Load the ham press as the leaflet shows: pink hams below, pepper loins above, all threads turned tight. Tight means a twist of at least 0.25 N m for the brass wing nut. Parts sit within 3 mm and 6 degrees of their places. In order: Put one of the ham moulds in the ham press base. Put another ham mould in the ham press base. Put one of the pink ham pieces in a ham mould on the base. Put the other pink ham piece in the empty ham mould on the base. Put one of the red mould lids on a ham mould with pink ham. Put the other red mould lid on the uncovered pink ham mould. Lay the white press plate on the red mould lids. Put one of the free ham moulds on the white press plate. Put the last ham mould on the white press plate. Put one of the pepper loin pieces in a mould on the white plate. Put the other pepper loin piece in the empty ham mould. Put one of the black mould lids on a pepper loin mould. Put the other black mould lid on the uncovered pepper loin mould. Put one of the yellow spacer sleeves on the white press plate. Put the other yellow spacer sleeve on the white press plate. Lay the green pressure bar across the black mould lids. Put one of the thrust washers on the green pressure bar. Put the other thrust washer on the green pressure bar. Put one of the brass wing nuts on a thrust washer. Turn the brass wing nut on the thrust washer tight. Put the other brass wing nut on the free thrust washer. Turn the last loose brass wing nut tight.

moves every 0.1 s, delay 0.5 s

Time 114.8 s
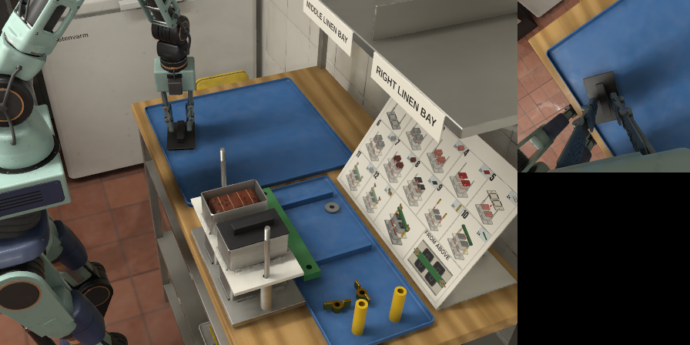C539 R448734580499599510600501509032e431593527

hold
R500490499500501500493
R502478497500503500504
R508464487499508500500
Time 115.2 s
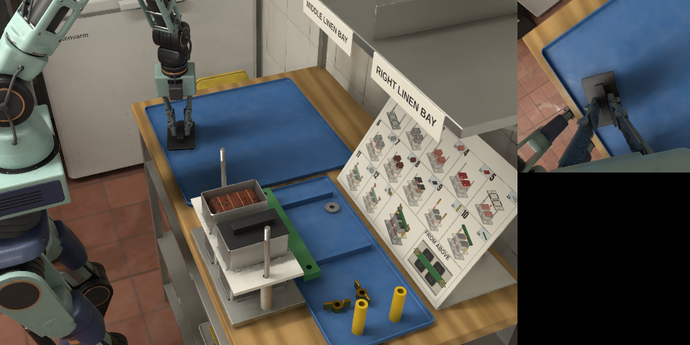C539 R448736580499599510600500509017e431593528

R515455475499513500500
R521455464499517500500
R525461458499518500500
R529466454499518501500
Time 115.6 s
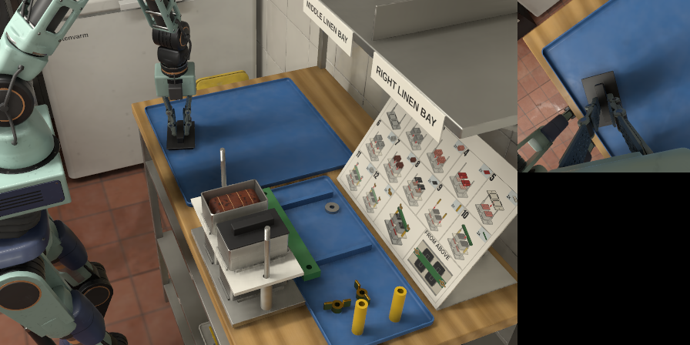C539 R448733580499599510600500508017e429591525

R531471453499518501500
R533475452499518500500
R536478452499518499500
R538481452499518500500
